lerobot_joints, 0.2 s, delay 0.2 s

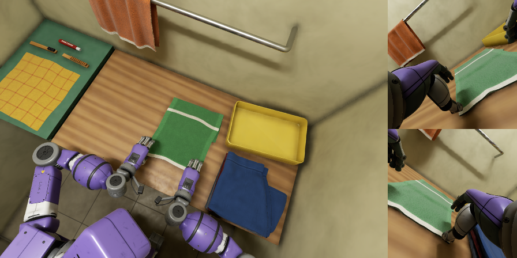R joints 111 56 -81 140 18 -85 83, 533 -137 68, 46 1 -89, 89 1 46, 66, tips 15 6 124, 21 87 126, 4 87 125, -12 88 121. L joints 113 40 -82 135 16 -97 86, 538 69 70, 46 1 -89, -89 -1 -46, 67, tips 15 -6 124, 21 -88 125, 4 -87 125, -13 -87 122. Torso joints 256. Base. Camera 399 -158 987, 32 9 -94, 40 -92 5
{"right_j1.pos": 111.0, "right_j2.pos": 56.1, "right_j3.pos": -80.6, "right_j4.pos": 140.2, "right_j5.pos": 17.5, "right_j6.pos": -85.0, "right_j7.pos": 82.9, "right_grip.pos": 69, "right_thumb_x.pos": 15.0, "right_thumb_y.pos": 6.2, "right_thumb_z.pos": 124.5, "right_index_x.pos": 21.0, "right_index_y.pos": 87.2, "right_index_z.pos": 125.6, "right_middle_x.pos": 4.2, "right_middle_y.pos": 87.5, "right_middle_z.pos": 125.4, "right_ring_x.pos": -12.4, "right_ring_y.pos": 87.9, "right_ring_z.pos": 121.4, "left_j1.pos": 112.7, "left_j2.pos": 39.7, "left_j3.pos": -82.4, "left_j4.pos": 135.1, "left_j5.pos": 16.3, "left_j6.pos": -97.2, "left_j7.pos": 85.9, "left_grip.pos": 69, "left_thumb_x.pos": 15.0, "left_thumb_y.pos": -6.0, "left_thumb_z.pos": 124.0, "left_index_x.pos": 20.7, "left_index_y.pos": -87.6, "left_index_z.pos": 125.1, "left_middle_x.pos": 3.7, "left_middle_y.pos": -87.5, "left_middle_z.pos": 125.3, "left_ring_x.pos": -12.7, "left_ring_y.pos": -87.5, "left_ring_z.pos": 121.6, "t1.pos": 256.2, "forward.pos": 0.0, "left.pos": 0.0, "turn_left.pos": 0.0}

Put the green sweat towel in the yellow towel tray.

{"right_j1.pos": 111.3, "right_j2.pos": 56.0, "right_j3.pos": -80.2, "right_j4.pos": 140.2, "right_j5.pos": 18.6, "right_j6.pos": -85.2, "right_j7.pos": 82.5, "right_grip.pos": 69, "right_thumb_x.pos": 14.9, "right_thumb_y.pos": 5.5, "right_thumb_z.pos": 124.6, "right_index_x.pos": 21.2, "right_index_y.pos": 88.0, "right_index_z.pos": 125.7, "right_middle_x.pos": 4.0, "right_middle_y.pos": 88.0, "right_middle_z.pos": 125.5, "right_ring_x.pos": -12.4, "right_ring_y.pos": 87.7, "right_ring_z.pos": 121.8, "left_j1.pos": 113.0, "left_j2.pos": 39.7, "left_j3.pos": -81.8, "left_j4.pos": 135.0, "left_j5.pos": 17.5, "left_j6.pos": -97.2, "left_j7.pos": 85.7, "left_grip.pos": 70, "left_thumb_x.pos": 15.0, "left_thumb_y.pos": -5.5, "left_thumb_z.pos": 124.2, "left_index_x.pos": 21.1, "left_index_y.pos": -87.4, "left_index_z.pos": 125.6, "left_middle_x.pos": 3.6, "left_middle_y.pos": -87.7, "left_middle_z.pos": 125.2, "left_ring_x.pos": -12.6, "left_ring_y.pos": -87.2, "left_ring_z.pos": 121.9, "t1.pos": 256.2, "forward.pos": 0.1, "left.pos": 0.0, "turn_left.pos": 0.0}
